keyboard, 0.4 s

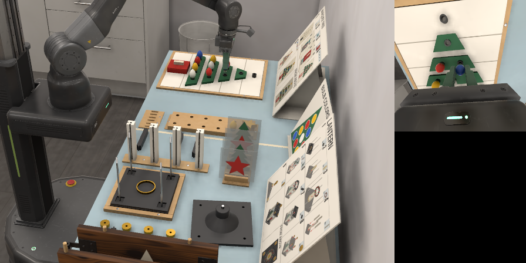R 134 973 1854, 0 100 -1, -17 -1 -98, 23. Base. Camera 1041, 1 57 82, 100 -2 0

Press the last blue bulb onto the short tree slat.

> f18 x23
